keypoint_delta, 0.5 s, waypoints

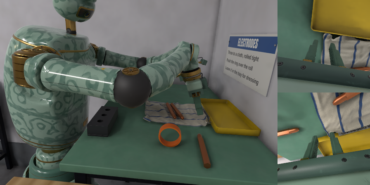R 229 254 622, 31 95 -4, 17 -1 99, 30. L 274 263 851, 33 94 -6, -17 0 -99, 30. Base. Camera 1184, 1 30 95, 100 -3 0

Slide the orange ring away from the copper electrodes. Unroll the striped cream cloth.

R435431507450510511449511502 L445427563452512513451512505 B500500500
